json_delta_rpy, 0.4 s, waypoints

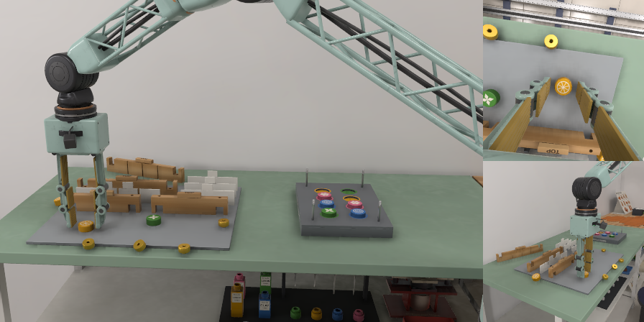R 955 309 42, 1 0 -100, 80 60 0, 54. Base. Camera -81 958 530, 62 -73 -29, -76 -65 0

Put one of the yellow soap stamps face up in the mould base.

{"arm": {"position": {"x": 0.3, "y": 0.3, "z": -2.5}, "rotation": {"roll": 0.0, "pitch": -0.1, "yaw": 0.0}, "grip": 0.13}}
